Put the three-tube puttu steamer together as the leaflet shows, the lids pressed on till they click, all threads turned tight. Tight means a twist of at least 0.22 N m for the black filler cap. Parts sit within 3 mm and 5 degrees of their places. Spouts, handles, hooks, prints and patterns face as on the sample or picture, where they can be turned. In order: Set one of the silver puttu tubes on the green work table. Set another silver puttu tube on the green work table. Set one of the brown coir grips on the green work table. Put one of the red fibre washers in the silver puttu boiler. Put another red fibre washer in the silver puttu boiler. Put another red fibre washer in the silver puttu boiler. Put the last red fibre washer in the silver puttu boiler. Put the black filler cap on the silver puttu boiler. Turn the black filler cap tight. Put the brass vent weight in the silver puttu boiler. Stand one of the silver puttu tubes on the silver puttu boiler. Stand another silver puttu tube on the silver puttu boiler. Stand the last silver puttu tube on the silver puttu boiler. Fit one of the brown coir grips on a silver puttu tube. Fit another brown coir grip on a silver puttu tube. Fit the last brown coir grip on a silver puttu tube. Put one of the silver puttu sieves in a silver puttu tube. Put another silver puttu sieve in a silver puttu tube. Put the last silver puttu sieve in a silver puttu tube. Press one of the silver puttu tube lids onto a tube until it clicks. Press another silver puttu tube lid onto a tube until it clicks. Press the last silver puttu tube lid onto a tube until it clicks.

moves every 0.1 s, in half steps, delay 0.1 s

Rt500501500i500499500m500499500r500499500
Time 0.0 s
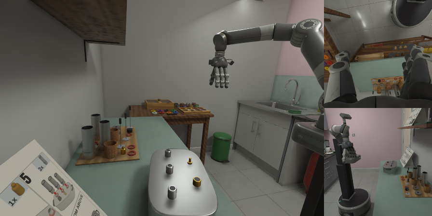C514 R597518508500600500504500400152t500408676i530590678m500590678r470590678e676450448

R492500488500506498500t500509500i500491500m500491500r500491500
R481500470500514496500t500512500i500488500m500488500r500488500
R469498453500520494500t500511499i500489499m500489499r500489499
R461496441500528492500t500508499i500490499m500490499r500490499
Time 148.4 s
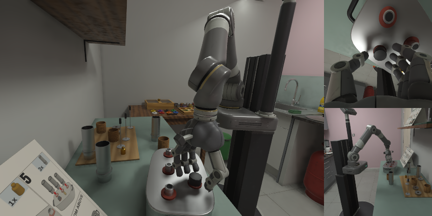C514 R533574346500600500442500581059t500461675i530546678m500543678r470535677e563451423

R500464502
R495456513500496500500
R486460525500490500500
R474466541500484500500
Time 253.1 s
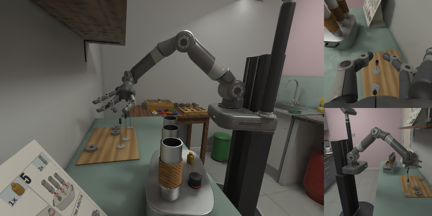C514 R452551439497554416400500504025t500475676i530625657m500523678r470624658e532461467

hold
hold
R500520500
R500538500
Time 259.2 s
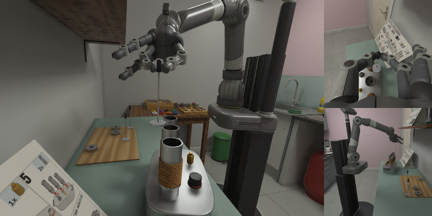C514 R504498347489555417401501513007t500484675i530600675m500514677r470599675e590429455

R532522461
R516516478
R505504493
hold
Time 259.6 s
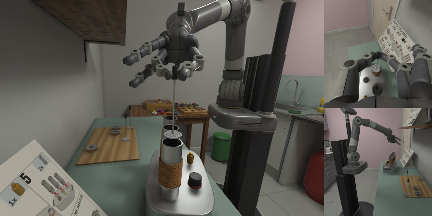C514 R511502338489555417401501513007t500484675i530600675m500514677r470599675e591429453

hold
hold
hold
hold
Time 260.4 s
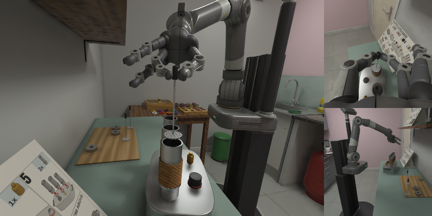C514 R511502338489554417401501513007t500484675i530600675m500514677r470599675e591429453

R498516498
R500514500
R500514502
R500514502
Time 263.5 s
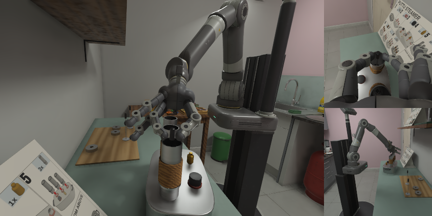C514 R511538338488554417401499514018t500479675i530606672m500520677r470604672e581436439

Ri500508494r500514489
R500496500i500506496r500507494
R500480500i500507494r500505496
R500462502i500505496r500503497
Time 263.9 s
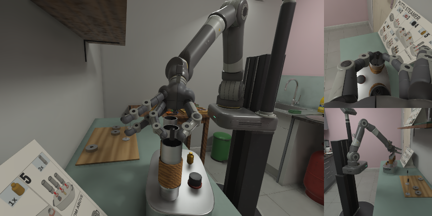C514 R511537338488554417401499514021t500477675i530615665m500521678r470619662e581436439

R499456506i500508493r500505496
R497458512i500507494
R491470531
R485480552
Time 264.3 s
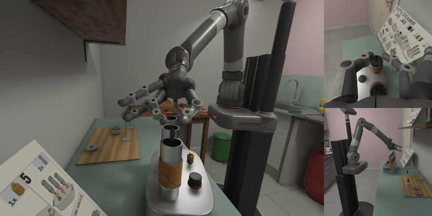C514 R511528340488554417401499514021t500477675i530623658m500521678r470624658e584433444

R477490571
R470494583
R465500590
R461504596
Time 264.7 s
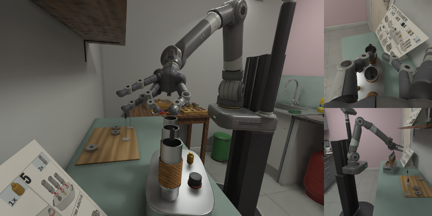C514 R505526356488554417401499514021t500477675i530624657m500521678r470624657e585431450

R459510597
R459516595e480506502
R457518595502498498500
R455520593
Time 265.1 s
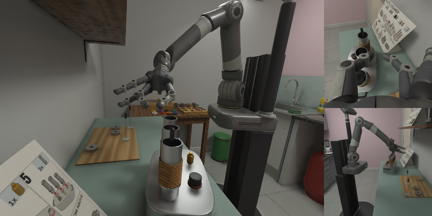C514 R496528378488554417401499514021t500477675i530625657m500521678r470624657e582431454

R453522593
R453522591
R453524589
R453526591
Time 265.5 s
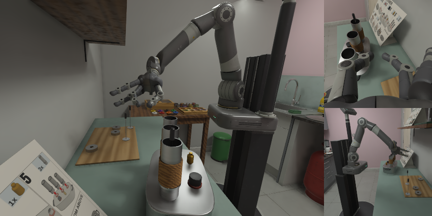C514 R486533399489554417401499513021t500477675i530625657m500521678r470624657e573434454

R451526591
R451524591
R453524589
R453522591e441532516
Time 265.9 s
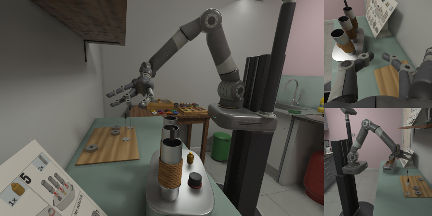C514 R475539419489554417401499513021t500477675i530625657m500521678r470624657e560440457

R451520591
R451520591
R453518591
R453516591
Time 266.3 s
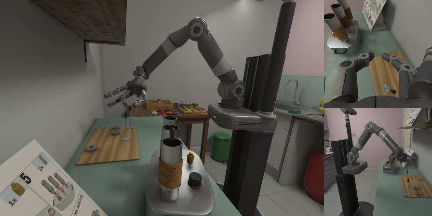C514 R464543440489554417401500513021t500477675i530625657m500521678r470624657e547447463

R456518585
R463522574
R472528559500502500500e465538528
R481530546e472534519
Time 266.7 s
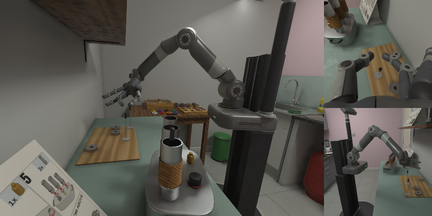C514 R455548458489554417401500513021t500477675i530625657m500521678r470624657e536456472

R488518525
R497504506
hold
hold
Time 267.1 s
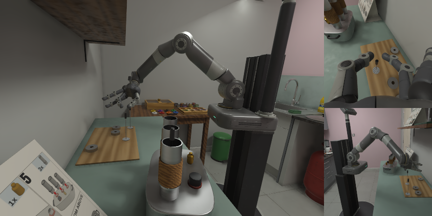C514 R453551462489554417401500513021t500477675i530625657m500521678r470624657e532461475

R500520500t500498501m500502501
R500538500
R500544500
R502542500m500501500
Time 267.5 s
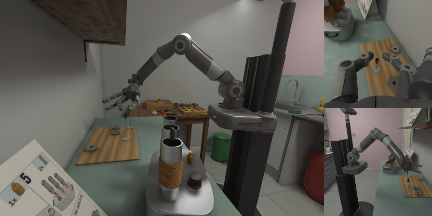C514 R453556462489554417401500513024t500476676i530625657m500523678r470624657e531463475

R502536500t500499500
R500532500
R500524500
R500518500
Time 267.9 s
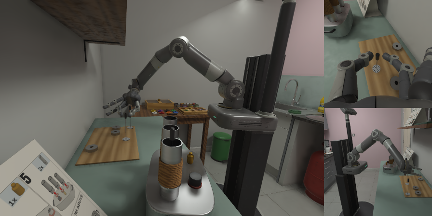C514 R454564462489554417401500513025t500475676i530625657m500523678r470624657e528467476

R500510500
hold
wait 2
Rt500506500m500495500
hold
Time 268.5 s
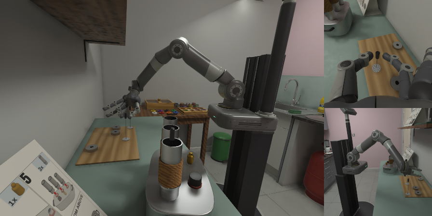C514 R454566462489554417401500513025t500475676i530625657m500523678r470624657e527468477

Rt500506500m500495500
Rt500506500m500494500
Rt500505500m500495500
Rt500503499i500499500m500496499
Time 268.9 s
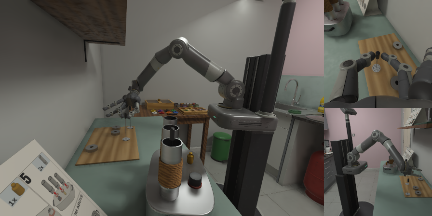C514 R453566462489554417401500513013t500481676i530625657m500517678r470624657e527468477

Rt500506498i500496504m500492497r500496503
Rt500509496i500493506m500486494r500493506
Rt500510496i500492506m500484493r500493506
Rt500511496i500491507m500484493r500492506
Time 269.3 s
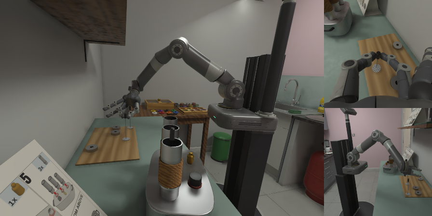C514 R453566462489554417401500513008t500484676i530622659m500514678r470621660e527468477

R500494500i500493505r500492506
R500482500t500510496i500497502r500492506
R500468500r500492505
R502454500i500501499r500492505e515478490
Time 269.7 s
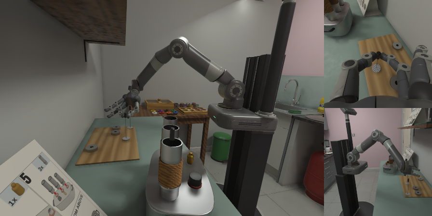C514 R453564462489554417401500513007t500485675i530607671m500514678r470612667e528467477

R500446500r500493504
R500446498r500492504
R500460502
R500482502r500494503
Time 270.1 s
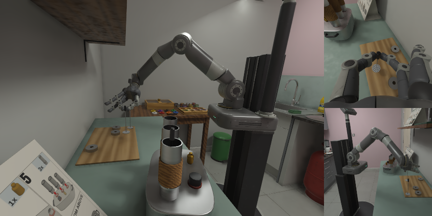C514 R453553462488554417401499514007t500485675i530603673m500514678r470603673e532462475

R500496500r500494502
hold
hold
R509486485
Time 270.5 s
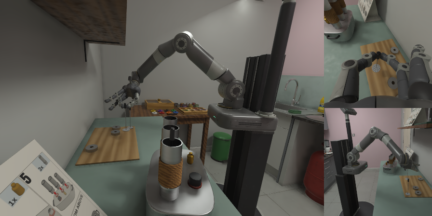C514 R454551462489554417401500513007t500485675i530603674m500514678r470595676e532461475

R515470468500502500500
R523456453502504500500
R527448445500506500500
R528438439500506500500
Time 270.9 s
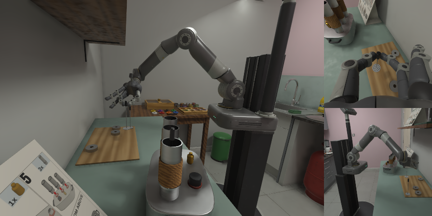C514 R457545456487555417401500515007t500485675i530603674m500514678r470594676e538455471

R530430437500506498500
R532426435500506498500e573448465
R532426435500506500500
R531426433500506500500
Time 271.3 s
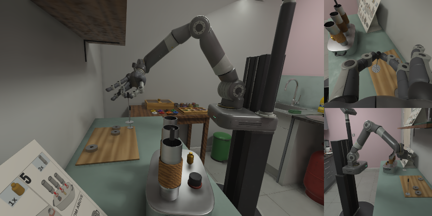C514 R463530442483555418402500521007t500485675i530603674m500514678r470594676e553443464

R531428433500508500500
R535430432500508500500
R537434428500508500500
R541442426500508500500
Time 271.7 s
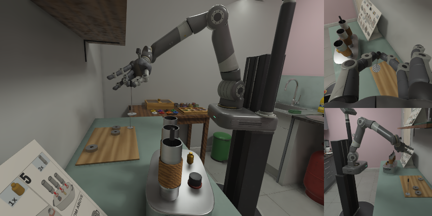C514 R470514427478555419404500527007t500485675i530603674m500514678r470594676e572433462

R544450421500508500500
R548458419500508500500
R552466418500506500500
R556474416498506500500
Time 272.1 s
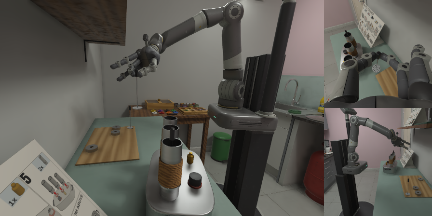C514 R480503409472555421406500533007t500485675i530603674m500514678r470594676e590428467

R558482416500506500500
R560488416500504500500
R560490416500504500500
R560496418500502500500
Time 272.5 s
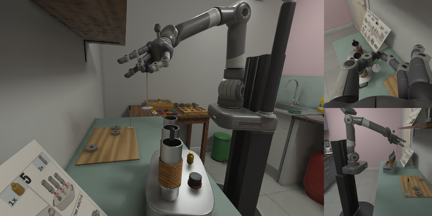C514 R493499390469555422407500537007t500485675i530603674m500514678r470594676e602426473

R560498420
R557502424
R549506431
R539516444
